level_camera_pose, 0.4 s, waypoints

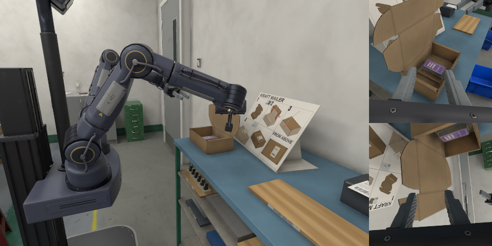R 184 186 857, 13 41 90, -99 0 14, 42. L -3 170 1188, 68 41 -61, -67 0 -74, 42. Base. Camera 406, 0 26 96, 100 0 0
R546547464513541590401500514042 L499543547568541439433500426042 B500500500

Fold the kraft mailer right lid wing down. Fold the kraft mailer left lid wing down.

R556550469513541590401500515042 L510546551
